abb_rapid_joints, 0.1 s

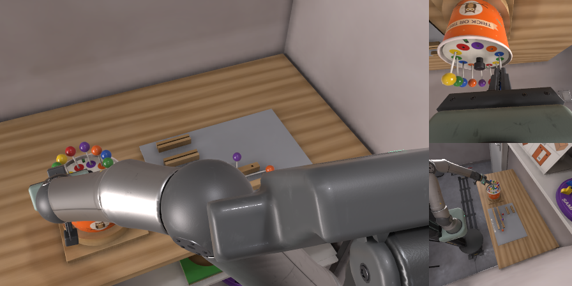R joints -74 26 -32 112 -60 23 100, 515 347 195, 73 1 -68, -1 100 0, 3. Torso joints 528. Camera -118 286 944, 61 -28 -74, -39 -92 3
MoveAbsJ [-73.7,25.9,-31.8,111.8,-60.1,22.7,99.9], vmax, fine, tool0;
g_MoveTo 2.6;
Set_torso [527.8];

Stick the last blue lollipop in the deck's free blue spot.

MoveAbsJ [-74.0,26.3,-32.1,111.9,-60.6,22.3,100.7], vmax, fine, tool0;
g_MoveTo 0.5;
